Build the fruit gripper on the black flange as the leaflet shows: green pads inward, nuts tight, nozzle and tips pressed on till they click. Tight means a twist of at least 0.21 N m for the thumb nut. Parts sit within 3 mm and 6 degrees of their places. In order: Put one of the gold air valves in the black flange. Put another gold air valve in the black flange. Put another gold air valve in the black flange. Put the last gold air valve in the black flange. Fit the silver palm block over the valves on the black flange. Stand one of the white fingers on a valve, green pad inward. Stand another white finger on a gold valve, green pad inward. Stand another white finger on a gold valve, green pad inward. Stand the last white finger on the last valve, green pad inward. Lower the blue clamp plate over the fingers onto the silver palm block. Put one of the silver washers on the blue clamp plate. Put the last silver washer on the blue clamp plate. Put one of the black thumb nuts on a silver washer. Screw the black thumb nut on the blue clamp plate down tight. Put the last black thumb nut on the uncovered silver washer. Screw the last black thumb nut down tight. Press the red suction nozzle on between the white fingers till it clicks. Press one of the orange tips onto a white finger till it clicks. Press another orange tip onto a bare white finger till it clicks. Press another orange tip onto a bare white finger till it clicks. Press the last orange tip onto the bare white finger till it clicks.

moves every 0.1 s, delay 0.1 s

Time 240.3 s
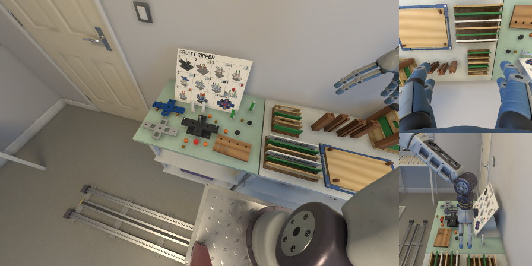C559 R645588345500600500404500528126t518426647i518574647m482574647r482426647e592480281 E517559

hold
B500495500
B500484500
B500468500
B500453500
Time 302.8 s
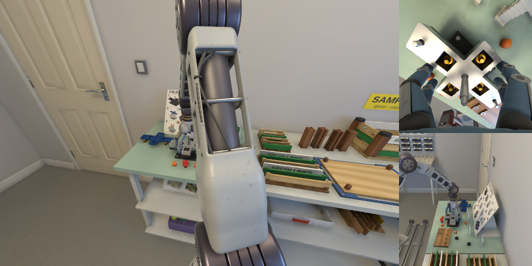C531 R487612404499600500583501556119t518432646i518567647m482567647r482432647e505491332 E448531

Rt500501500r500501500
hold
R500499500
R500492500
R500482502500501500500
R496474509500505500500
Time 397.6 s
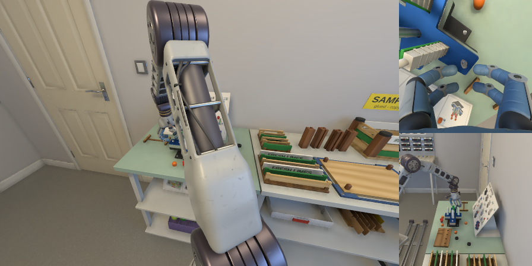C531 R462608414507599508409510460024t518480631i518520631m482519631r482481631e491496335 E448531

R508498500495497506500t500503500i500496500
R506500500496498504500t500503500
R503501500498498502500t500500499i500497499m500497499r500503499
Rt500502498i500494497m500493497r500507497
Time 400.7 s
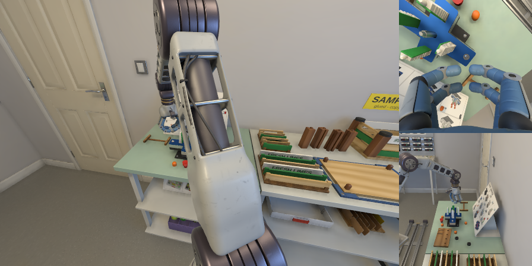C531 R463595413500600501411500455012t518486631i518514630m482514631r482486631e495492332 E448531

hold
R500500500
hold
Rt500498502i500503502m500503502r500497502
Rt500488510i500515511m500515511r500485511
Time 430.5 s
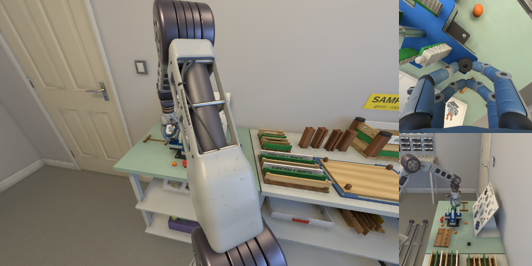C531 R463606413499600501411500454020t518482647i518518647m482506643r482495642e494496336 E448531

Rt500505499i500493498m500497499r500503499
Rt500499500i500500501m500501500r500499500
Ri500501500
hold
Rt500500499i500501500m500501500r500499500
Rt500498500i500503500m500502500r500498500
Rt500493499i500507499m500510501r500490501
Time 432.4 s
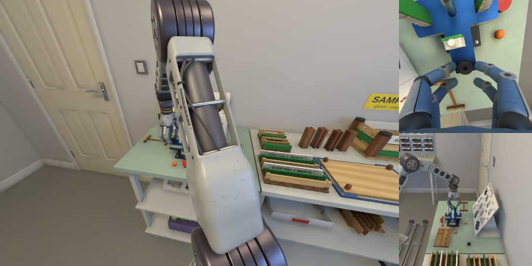C531 R461606409499600500470500405033t519476646i518525647m482524646r482476647e493495334 E448531

R498500497500475500500
R499500498500483500500
R499500499500490500500
hold
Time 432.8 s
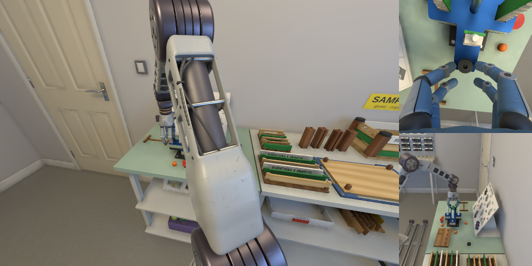C531 R461606408499600500501500400033t519476646i518525647m482524646r482476647e493494333 E448531

R500500500500499500500
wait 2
Rt500503500i500496500m500497500r500504500
Rt500506500i500492500m500494500r500505500
Rt500509500i500494500m500490500r500505500
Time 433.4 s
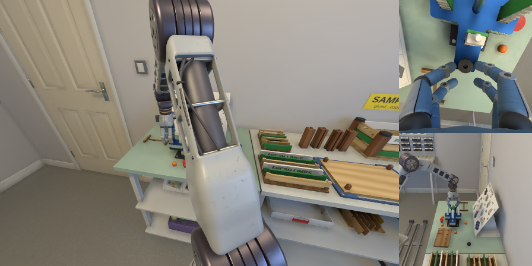C531 R460606408499600500503500400032t519476646i518524647m482524646r482476647e493494333 E448531

Rt500504500i500494500m500496500r500505500
Rt500499500i500500499m500495500r500505500
Rt500502499i500496499m500499500r500502500
Rt500514495i500481493m500484494r500515494
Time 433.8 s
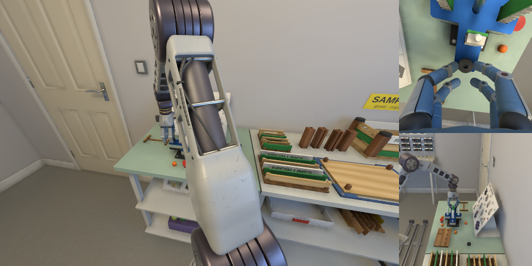C531 R460606408499600500503500400025t519480647i518521648m482517646r482483647e493494333 E448531

Rt500525489i500466484m500471484r500529484
Rt500531484i500457475m500464477r500536477
Rt500529485i500460477m500475484r500525484
Rt500528487i500462479m500477487r500523487
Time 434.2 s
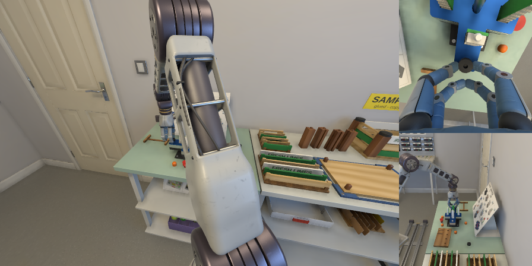C531 R460606408499600500503500400021t519482646i518519647m482504641r482494642e493494333 E448531

Rt500526488i500464481m500479488r500521488
R501500501500505499500t500525488i500465481m500480488
R501500502500514499500t500524489i500466482m500481489r500519489
R501500503500520500500t500523489i500467483m500482490r500518490
R501499503500523500500t500523490i500468484m500483490
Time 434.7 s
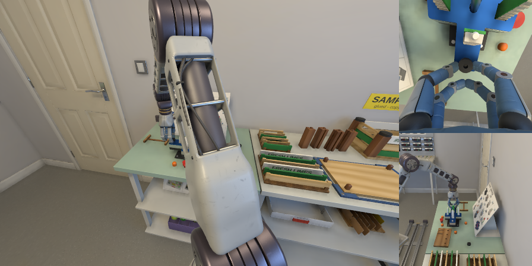C531 R460606409500600500495500400021t519482646i518519647m482504642r482494642e493494334 E448531

R501499503500518500500t500522490i500469485m500483491r500517491
R500500502500509500500
Rm500484491
R500499500t501521491i500470486r500516492
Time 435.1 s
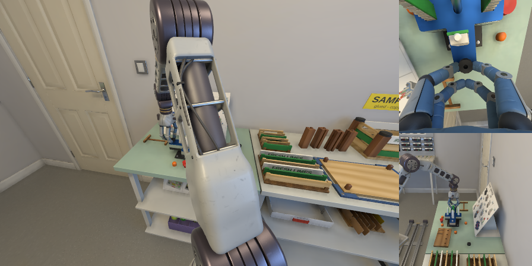C531 R461606410500600500471500404020t518483646i518519647m482504642r482494642e493495334 E448531

Rt501520491m500485492
hold
Ri499471486r500515492
R500500500500504500500t501519492i499472487m500486493
R500500501500509500500i499472487r500514493
R501500502500515500500
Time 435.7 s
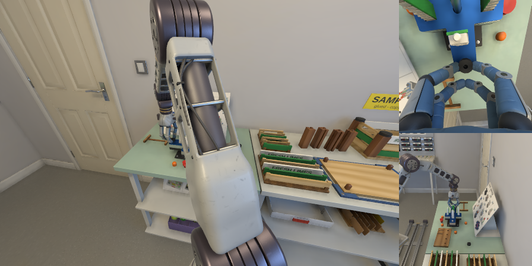C531 R461606410500600500470500405020t518483646i518519647m482504642r482494642e493495334 E448531

R502500503500521500500
R502500503500525500500
R502500503500527500500i499473488m500487493
R502500502500522500500
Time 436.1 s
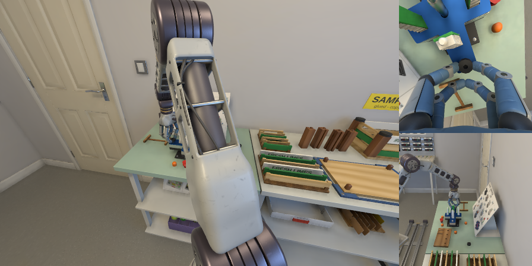C531 R461606411500600500446500416020t518483646i518519647m482505642r482494643e493495335 E448531

R501500501
Ri499473488r500513493
R500500500500501500500i499473488
Ri498473488
Rt501510497i499486495m500493497r500507497
Rt500499500i500499500m500499500r500501500
Ri500501500m500501500r500499500
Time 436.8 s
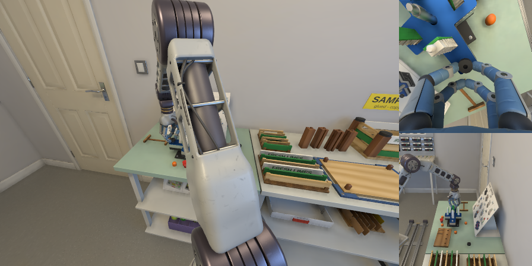C531 R462606411500600500431500427021t517482647i518519647m482505642r482494643e493495335 E448531

hold
Rt500500499i500501500m500501500r500500499
Rt500499500m500501500r500499500
Rt500496499i500504499m500505500r500495500
Rt501493500i500506499m500513502r500488502
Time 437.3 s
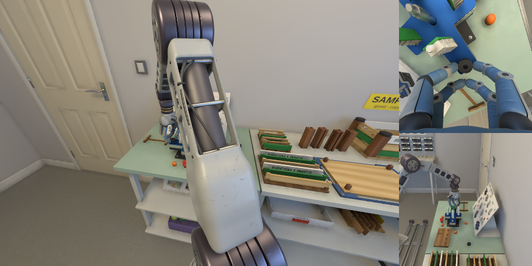C531 R462606411500600500431500428026t517480646i518521647m482507643r482492643e493495335 E448531

Rt501495500m500514503r500487503
Rt501498500i500502500m500512503r500489503
Rt500501500i500499500m500507502
R500499500m500504501r500496501
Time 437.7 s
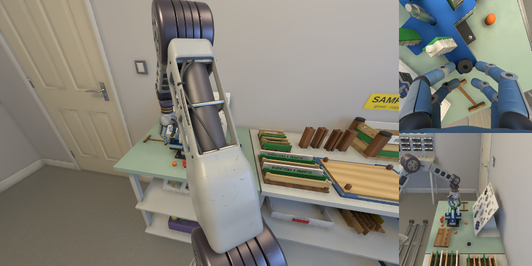C531 R462606411500600500431500428036t518474646i518526646m482521646r482478646e493495335 E448531

R500495500t500501500
R500487500m500502500
R500474500
R500460500
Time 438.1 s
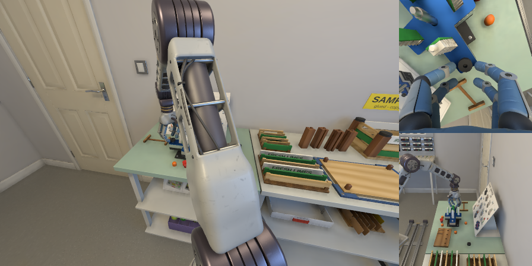C531 R462602411500600500431500428034t518475646i518525646m482524646r482476646e494494333 E448531

R503450500500501500500
R508444501500502500500
R522456503500506500500
R540480505500512500500
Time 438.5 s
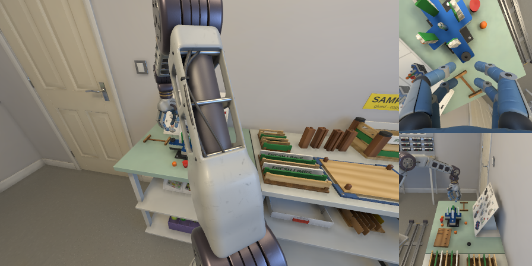C531 R464582412499600501429500429034t518475646i518525646m482525646r482476646e498489327 E448531

R554503508499516500500
R559515508499517500500
R559520509500517500500
R559521509500517499500
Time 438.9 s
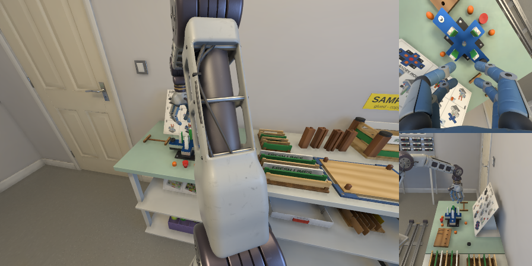C531 R486583415499600500416499446034t518475646i518525646m482525646r482476646e507488328 E448531

R559521509500517499500
R558520508500517499500
R558520508500517500500
R558521508500517500500
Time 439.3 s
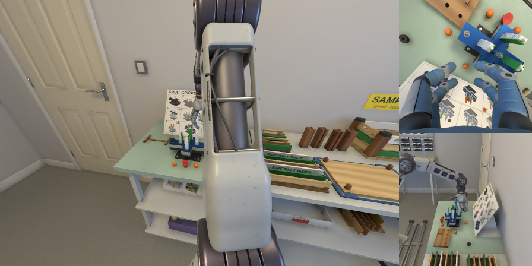C531 R510591419499600500405500468034t518475646i518525646m482525646r482476646e516490333 E448531

R559521508500517500500
R559520508500517499500
R559520509500517499500
R558520509501517499500
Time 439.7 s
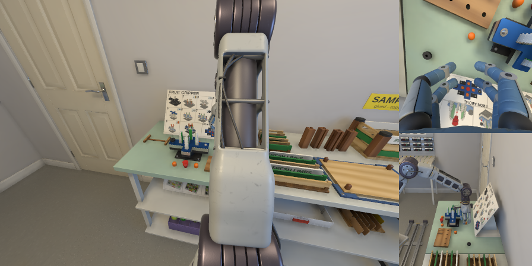C531 R531599422499600500401499489034t518475646i518525646m482525646r482476646e524494338 E448531

R556521508501516500500
R552522507500515500500
R540525506500512499500
R524529504500507499500
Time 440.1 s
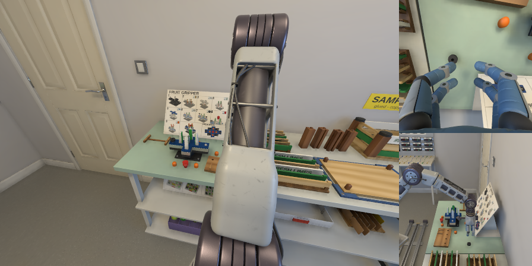C531 R556609426499600500401499515034t518475646i518525646m482525646r482476646e537502346 E448531

R511528502500503499500
R504521501
R500511500
hold
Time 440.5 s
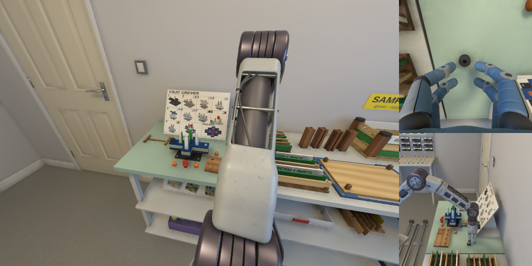C531 R561618427500600500402500519034t518475646i518525646m482525646r482476646e539506349 E448531

hold
hold
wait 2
R500508500
R501515500
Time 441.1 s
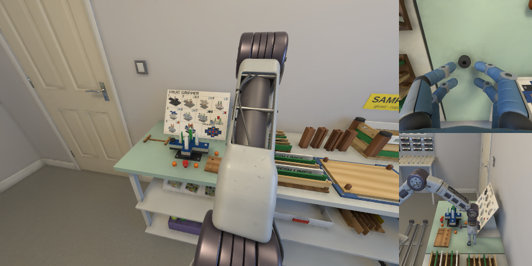C531 R561619427500600500402500519034t518475646i518525646m482525646r482476646e539506349 E448531

R501517500
R501512500
R500507500
hold
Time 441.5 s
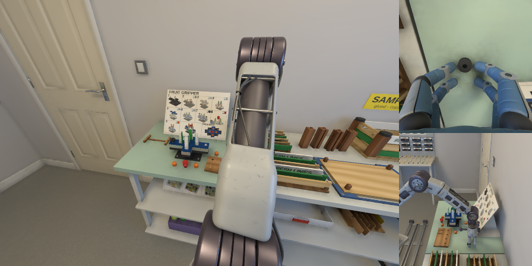C531 R561625427500600500402500519034t518475646i518525646m482525646r482476646e540509351 E448531

hold
Rt500503500i500498500m500497500r500503500
Rt500506500i500494500m500494500r500504500
Rt500506500i500491500m500491500
Ri500496500m500496500r500504500
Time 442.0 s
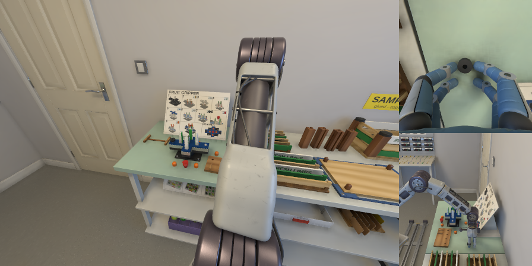C531 R561625427500600500402500519027t518479646i518522646m482521646r482478646e540509351 E448531

Ri500499500m500496500r500504500
Rt500499500i500501500m500497500r500504500
Rr500504500
Rt500505498i500492498m500494498r500506498
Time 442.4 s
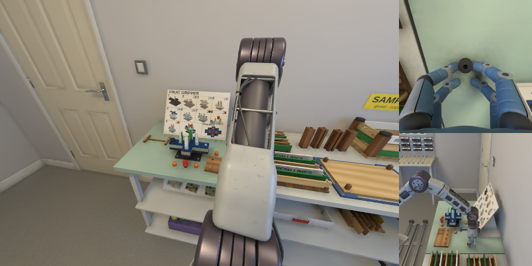C531 R561625427500600500402500519024t518480646i518520646m482516646r482482646e540509351 E448531

Rt500517494i500477491m500480491r500520491
Rt500526488i500465482m500468481r500531482
R500497499t500527486i500463479m500471481r500529482
R500489499t500526487i500464480m500477486r500523486
